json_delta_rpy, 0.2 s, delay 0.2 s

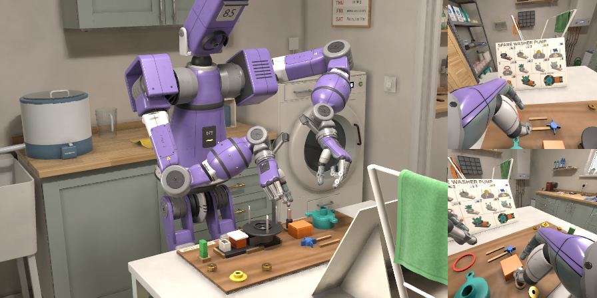R 399 66 108, 40 35 -85, 66 -75 0, 12, tips 15 27 124, 15 66 125, 6 44 75, -10 40 66. L 481 149 170, 12 -46 -88, -97 -25 0, 19, tips 15 -23 124, 15 -70 125, 6 -44 74, -10 -40 66. Base. Camera 1665 -889 665, -84 49 -24, 51 86 -3

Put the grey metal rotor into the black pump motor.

{"right": {"position": {"x": 0.5, "y": 0.1, "z": -2.5}}}
